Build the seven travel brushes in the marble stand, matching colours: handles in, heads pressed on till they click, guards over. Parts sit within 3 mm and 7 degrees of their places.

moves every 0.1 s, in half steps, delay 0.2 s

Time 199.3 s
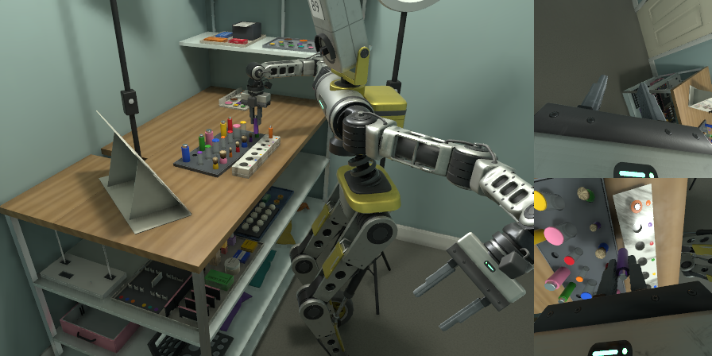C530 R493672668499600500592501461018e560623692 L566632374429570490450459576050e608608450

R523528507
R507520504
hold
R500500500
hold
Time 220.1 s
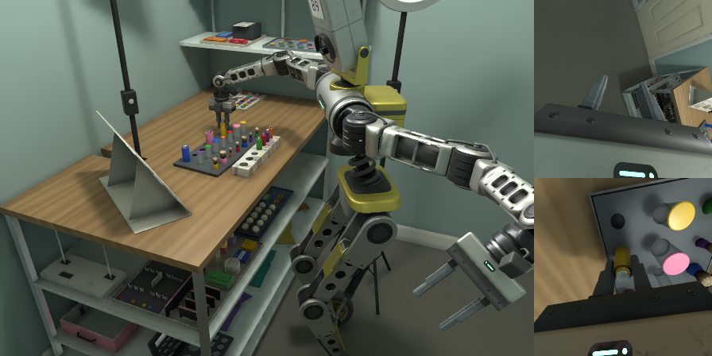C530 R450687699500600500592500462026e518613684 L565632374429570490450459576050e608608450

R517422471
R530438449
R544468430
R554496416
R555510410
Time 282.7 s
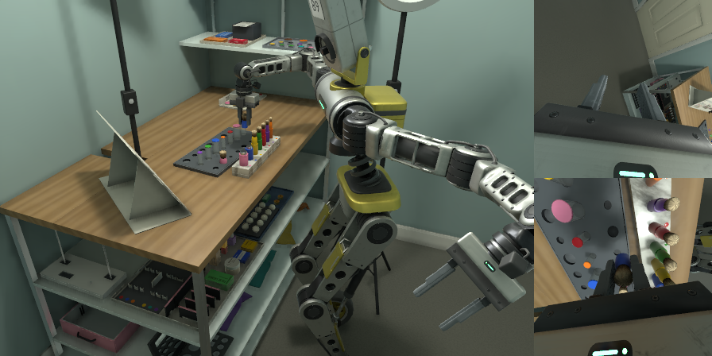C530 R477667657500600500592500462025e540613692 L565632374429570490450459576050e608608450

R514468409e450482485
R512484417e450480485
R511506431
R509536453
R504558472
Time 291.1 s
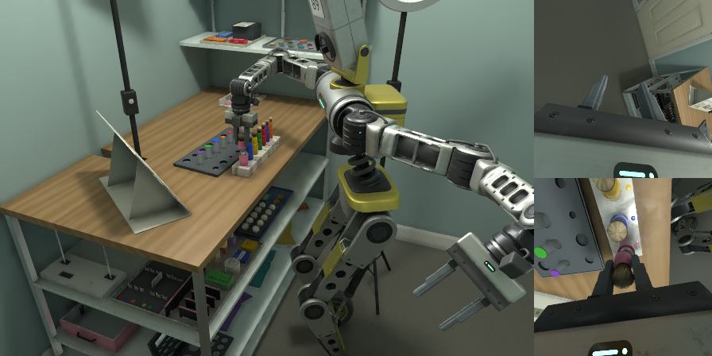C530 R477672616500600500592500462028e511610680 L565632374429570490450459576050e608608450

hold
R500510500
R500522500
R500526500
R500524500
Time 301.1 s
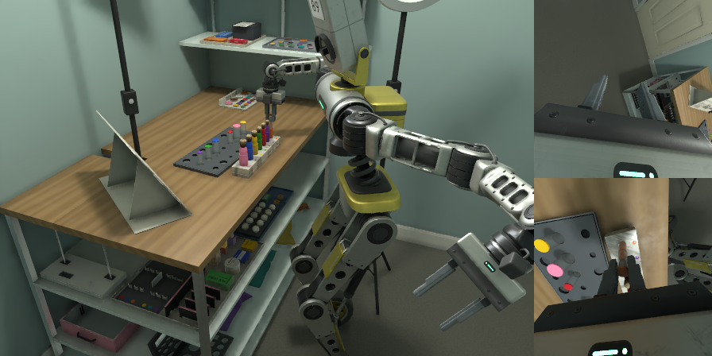C530 R503673678500600500592500462028e574616690 L565632374429570490450459576050e608608450

R500482500
R498466500
R491450494
R477444485500500500505
R456464470
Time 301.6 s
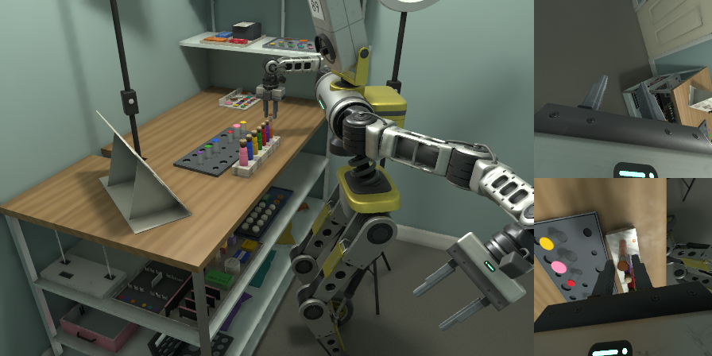C530 R502666677500600500592500462028e573616690 L565632374429570490450459576050e608608450

R436492455
R422512446
R417522440
R415526438
R415524440
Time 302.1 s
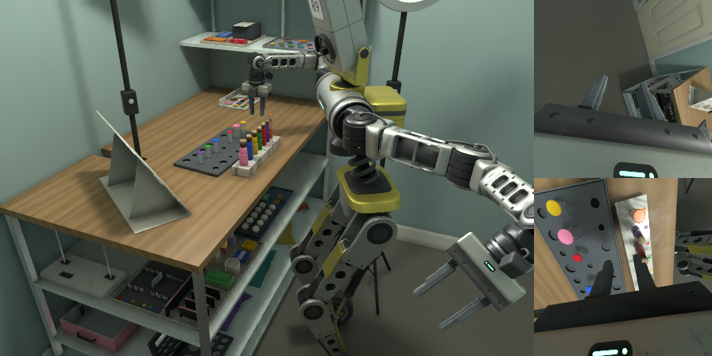C530 R485664665500600500592500461033e551614693 L565632374429570490450459576050e608608450

R415524440e398494479
R415526440e400492471 Le500496500
R415526440
R413524442
R413524440
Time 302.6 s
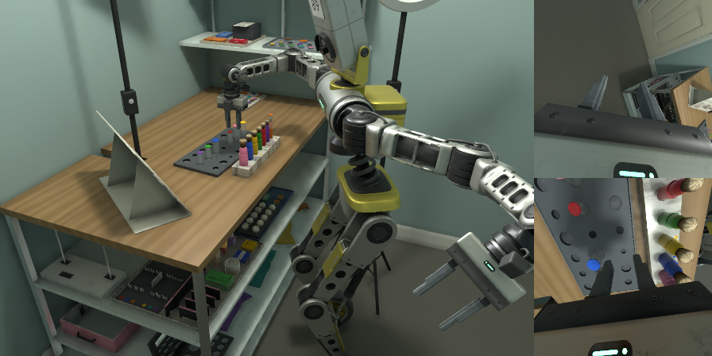C530 R461671648501600500592500461033e522612686 L565632374429570490450459576050e608608450

R415524440
R418524443
R425522449
R443516463
R464510476
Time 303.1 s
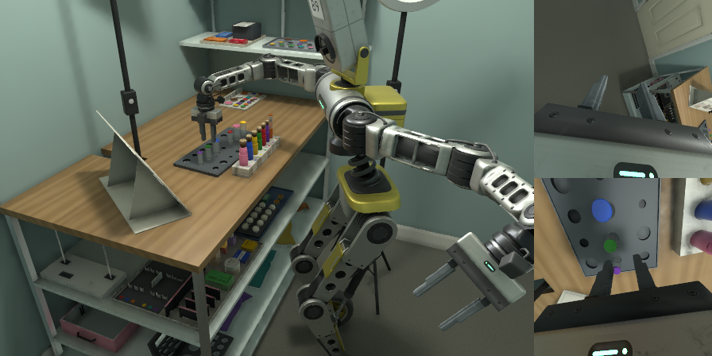C530 R439678632501600500592499461033e499615670 L565632374429570490450459576050e608607450

R482504490
hold
hold
hold
R500512500
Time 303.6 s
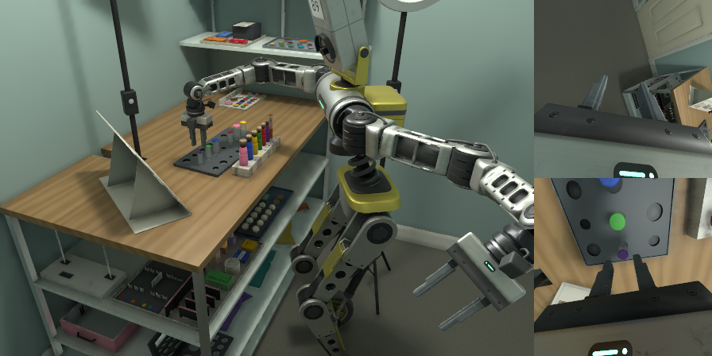C530 R434679628500600500592500461033e495616665 L565632374429570490450459576050e608607450

R500528500
R500544500e497508495
R500554500e495516493
R500548500e499516496
R502534500e500514498
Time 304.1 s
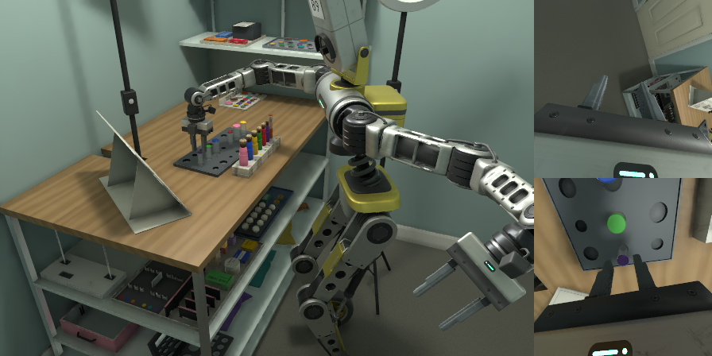C530 R434688628500600500592500462033e495619664 L565632374429570490450459576050e608607450

R500516500
hold
hold
R500500500500500500467
hold
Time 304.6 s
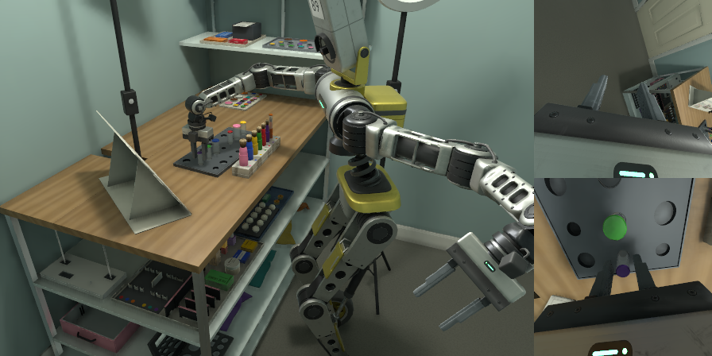C530 R434693628500600500592500462033e494621664 L565632374429570490450459576050e608607450

hold
hold
R500498500
R500484500
R502464500
R509440506
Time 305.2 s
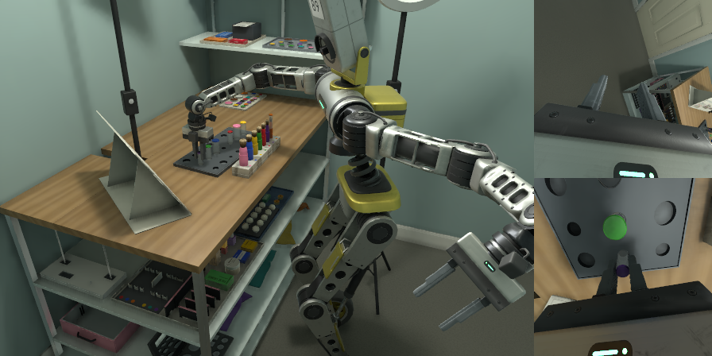C530 R434691628500600500592500462018e494620664 L565632374429570490450459576050e608607450

R522422513
R543424526
R565436541
R579452548
R587464552
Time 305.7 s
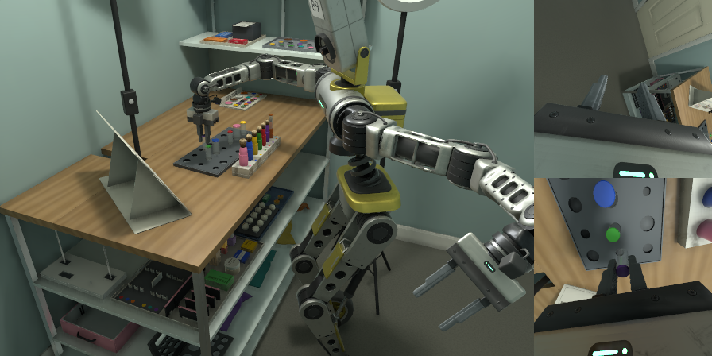C530 R443673634499600500592501462018e503613674 L565632374429570490450459576050e608607450

R588468555
R588470555
R587470552
R587470552
R588470555
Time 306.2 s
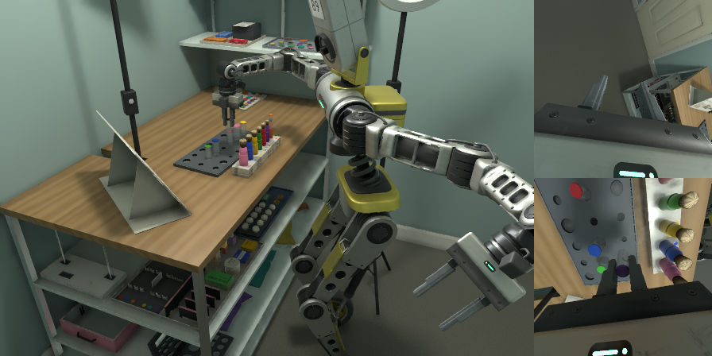C530 R467664649499600500592501462018e527612688 L565632374429570490450459576050e608607450

R588470555
R588470555
R585470552e598518501
R574476545e583524496
R559488538e567518494
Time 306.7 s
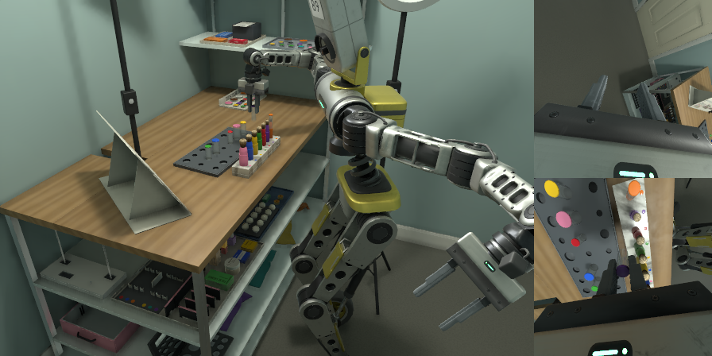C530 R490655664499600500592501461018e555614693 L565632374429570490450459576050e608608450

R538508525
R518520510
R505516503
hold
hold
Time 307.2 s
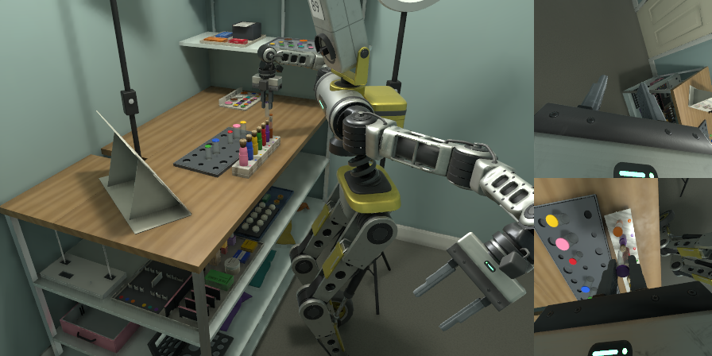C530 R499656669500600500592500462018e566617692 L565632374429570490450459576050e608608450

hold
R500512500
R500524500
R500536500
R500542500
R500544500
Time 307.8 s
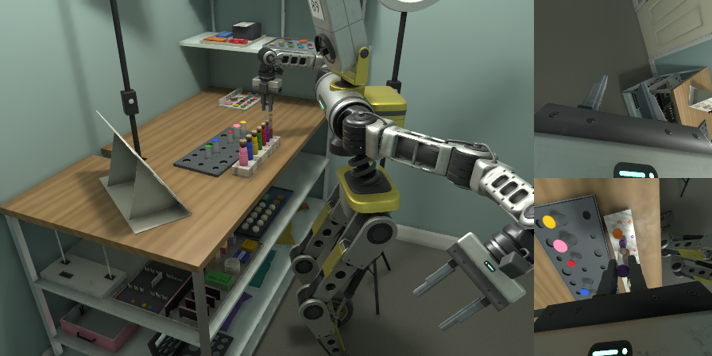C530 R499660669500600500592500462018e567617692 L565632374429570490450459576050e608608450

R500544500
R500538500
R500528500e504508499
R500516500e500506500
hold
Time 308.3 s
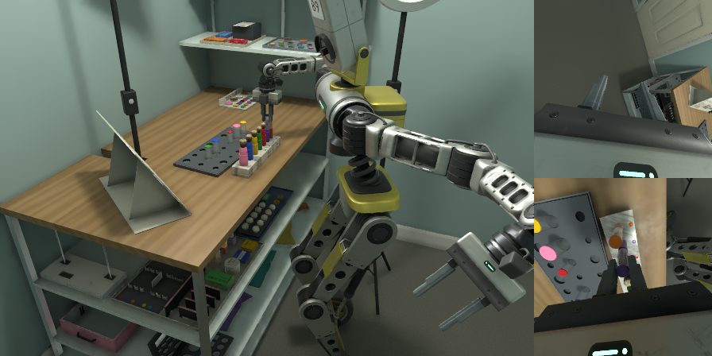C530 R499671669500600500592500462018e568617692 L565632374429570490450459576050e608608450

hold
hold
R500502500500500500512
hold
hold
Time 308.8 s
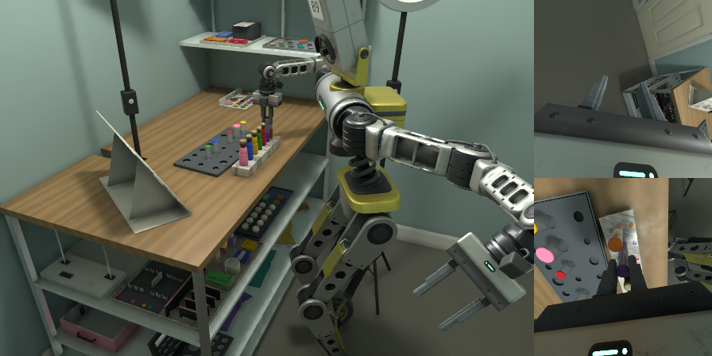C530 R499672669500600500592500462019e568617692 L565632374429570490450459576050e608608450

hold
R500496498
R500486500
R500470500
R496448501
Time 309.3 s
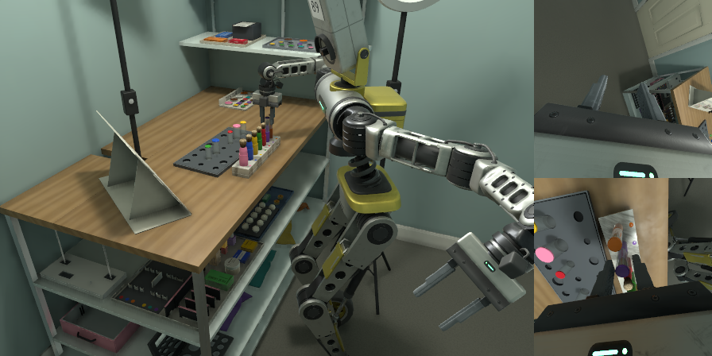C530 R499671669500600500592500462030e568616692 L565632374429570490450459576050e608608450

R489434502
R472442506
R455464510498500500505
R435496516
R422522519
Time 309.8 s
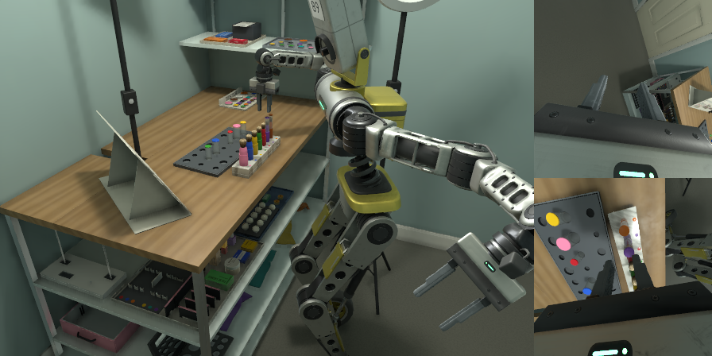C530 R494658670500600500592500462035e561615693 L565632374429570490450459576050e608608450

R416536520
R414542520502500500500
R414546520
R418546521e427494488
R433548518e439496488
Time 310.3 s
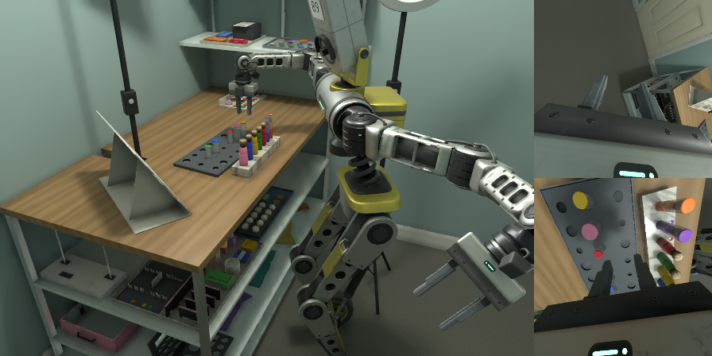C530 R471666675501600500592499461035e541614692 L565632374429570490450459576050e608608450

R450550513e453500490
R474546506e473504492 Le500508502
R491534502
R500518502
hold
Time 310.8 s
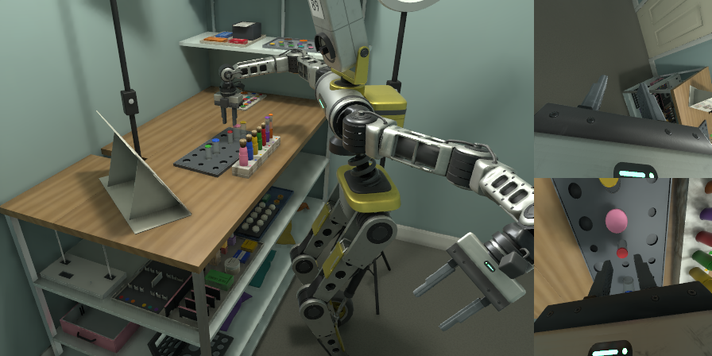C530 R459678678500600500592500461035e530614689 L565632374429570490450459576050e608608450

R500502500
hold
R500502500
R500512500
R500526500
R500544500
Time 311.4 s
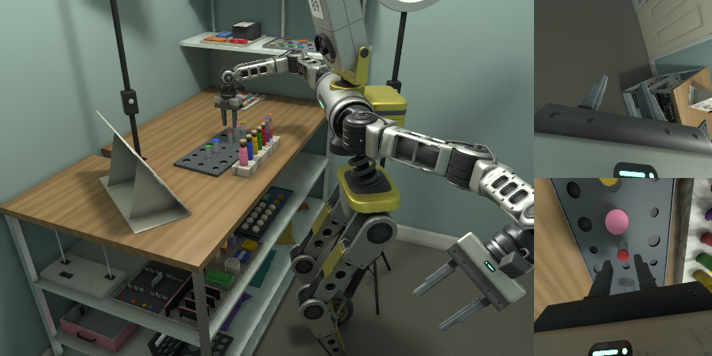C530 R459680678500600500592500461035e530614689 L565632374429570490450459576050e608608450

R498554500
R500546500
R500532500
R500516500
R500506500
